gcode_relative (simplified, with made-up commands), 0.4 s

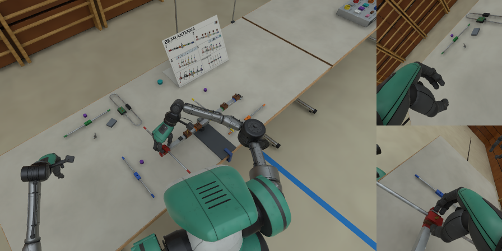R 553 -23 127, -1 0 -100, -27 96 0, 28, tips 15 25 125, 23 68 125, 6 68 125, -10 40 66, -21 39 60. L 575 410 238, 0 -1 -100, -100 -1 0, 28, tips 15 -25 124, 24 -68 126, 6 -69 125, -10 -41 66, -21 -39 60. Base. Camera -61 146 1157, 53 -25 -81, -45 -89 -2

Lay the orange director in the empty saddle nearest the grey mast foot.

T1 G91 G1 X-0.2 Y-1.6 Z46.6 A0.1 B0.0 C-2.5 S31.9
T1 M100 (thumb) -0.1 -1.9 0.0
T1 M100 (index) 0.0 1.9 0.0
T1 M100 (middle) 0.0 1.3 0.0
